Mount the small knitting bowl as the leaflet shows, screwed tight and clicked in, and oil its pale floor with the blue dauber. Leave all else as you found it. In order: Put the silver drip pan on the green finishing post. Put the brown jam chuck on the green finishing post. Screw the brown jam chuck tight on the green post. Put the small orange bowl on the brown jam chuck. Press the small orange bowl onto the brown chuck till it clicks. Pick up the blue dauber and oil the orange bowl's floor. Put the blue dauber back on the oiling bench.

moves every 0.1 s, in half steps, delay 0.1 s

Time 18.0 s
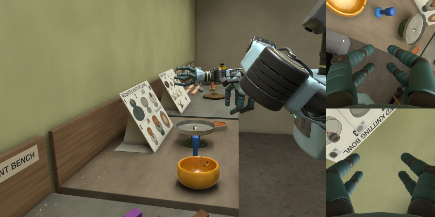C513 R520544604402493480521454414068t519458631i519542631m481542631r481458631e644544587 L561554478484585550476447581021t518519631i519481632m481481631r481519631e551517377

R483608398629426508500e417562503
R484626400627422497500e407546497
R489632415623422488500e402528494
R499628439618422481500e400512488
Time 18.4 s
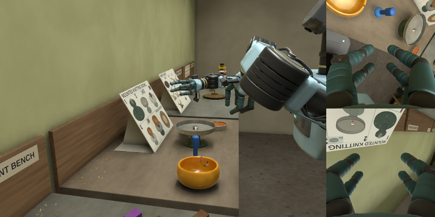C513 R518562588419516444558520421068t519458631i519542631m481542631r481458631e631553587 L561554478484585550476447581021t518519631i519481632m481481631r481519631e551517377

R506616466613426473500e402494485
R514594496607432467500
R520570521601438462500
R526542543595446460500
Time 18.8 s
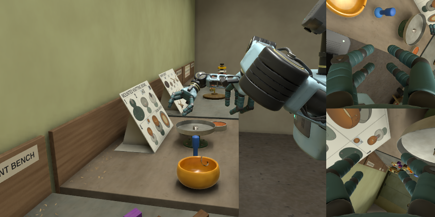C513 R519582582450563441586544473068t519458631i519542631m481542631r481458631e616551584 L561554478484585550476447581021t518519631i519481632m481481631r481519631e551517377

R530516557586456460500
R532492565578466462500
R532474565568474463500
R529462561560480465500
